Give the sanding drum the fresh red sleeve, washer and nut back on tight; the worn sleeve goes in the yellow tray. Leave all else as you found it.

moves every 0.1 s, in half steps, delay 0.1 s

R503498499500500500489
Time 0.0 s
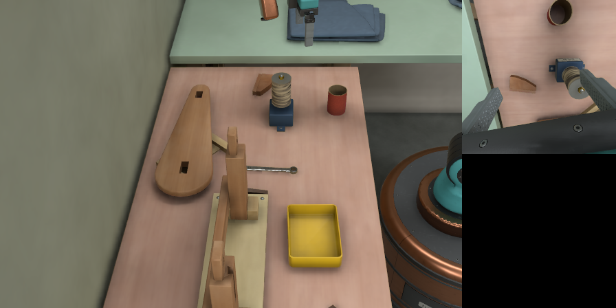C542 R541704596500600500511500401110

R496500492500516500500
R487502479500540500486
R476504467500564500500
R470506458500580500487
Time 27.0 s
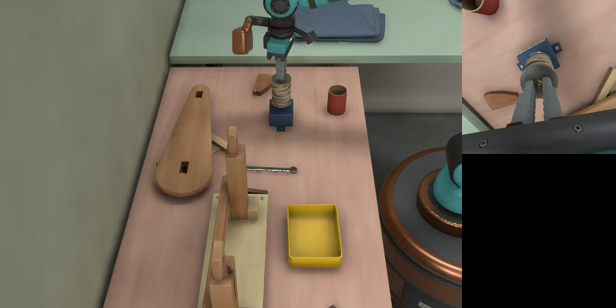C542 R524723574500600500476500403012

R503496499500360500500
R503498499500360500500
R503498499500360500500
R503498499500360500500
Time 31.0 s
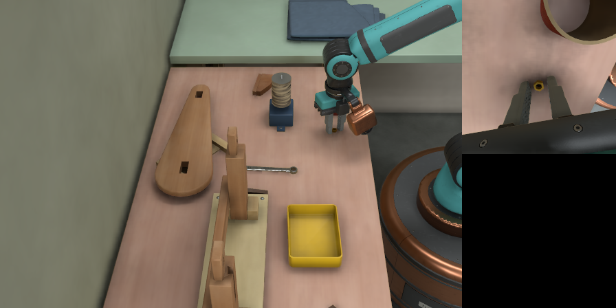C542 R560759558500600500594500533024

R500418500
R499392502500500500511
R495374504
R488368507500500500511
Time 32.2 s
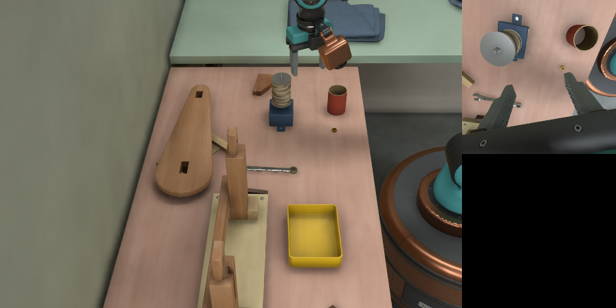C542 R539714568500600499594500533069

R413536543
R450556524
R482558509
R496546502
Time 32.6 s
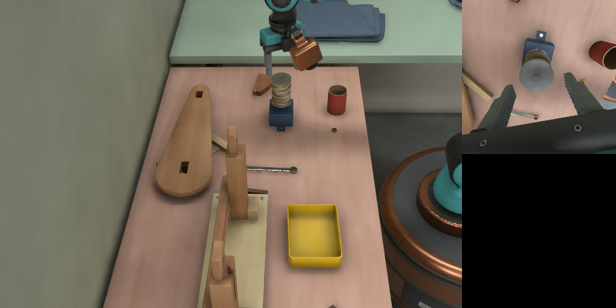C542 R525721574500600499594500533069

R500526500
hold
hold
hold
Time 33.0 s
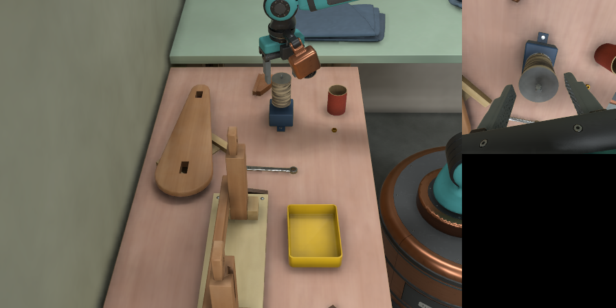C542 R524725574500600500594500533069

hold
R503498499500500500460
R503498499500500500460
R503498499500500500460
R503498499500500500490
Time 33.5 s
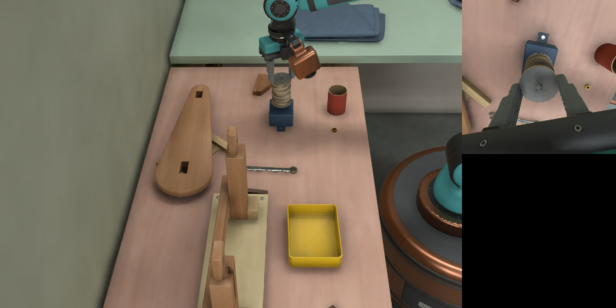C542 R524725574500600500594500533049

R503498499500500500490
R501498498500500500490
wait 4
R502484501
R502470501
R503452499
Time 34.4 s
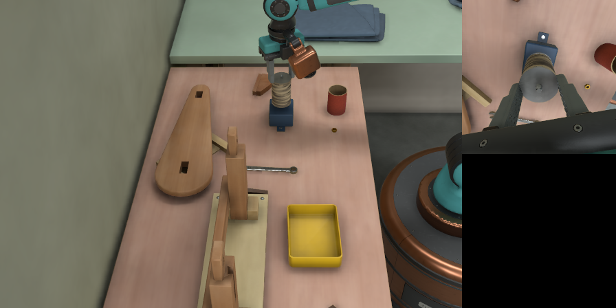C542 R524725574500600500594500533049

R499442494
R481436478502500501500
R460440456
R433456431
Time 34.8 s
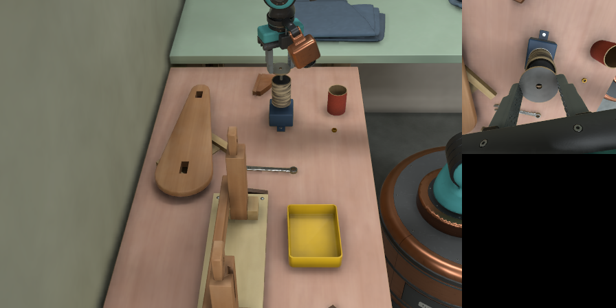C542 R523715573500600500594500533049

R418482414
R417520412
R425554418
R442588436
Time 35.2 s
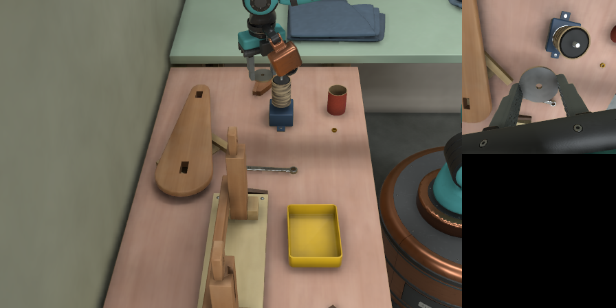C542 R510714559500600501594499533049

R456610454
R472626469
R483632482
R492632487
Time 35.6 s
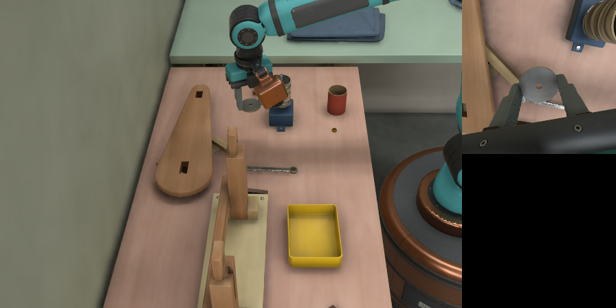C542 R502733551500600500594500533049

R497626493
R499608497
R501586498
R503558499
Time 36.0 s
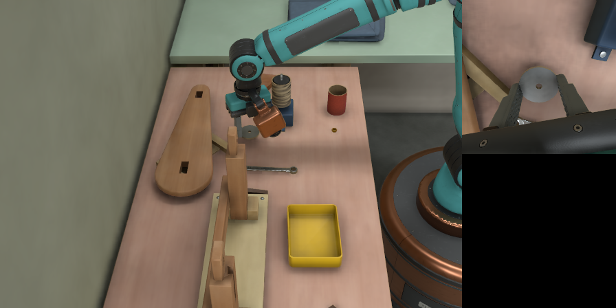C542 R501753550500600500594500533049

R503536499
hold
hold
hold
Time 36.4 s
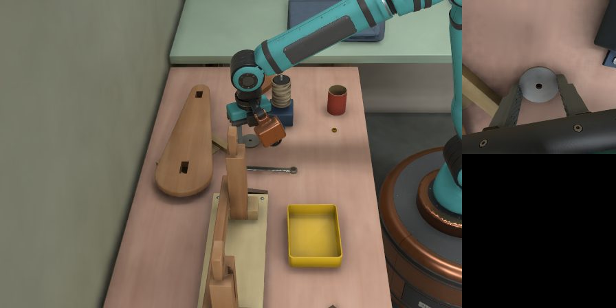C542 R501760550500600500594500533049

R502498501500500500519
R502492501
R502472501
R503446499
R503414499
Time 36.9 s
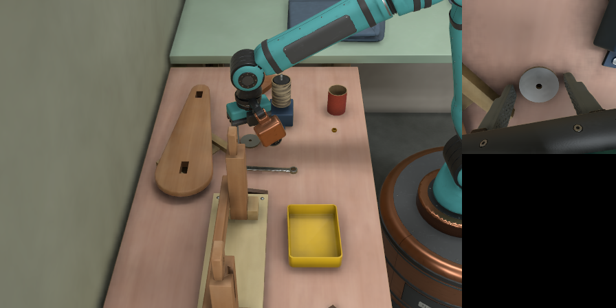C542 R501759550500600500594500533068

R504388501
R505370503
R507360504
R509358508
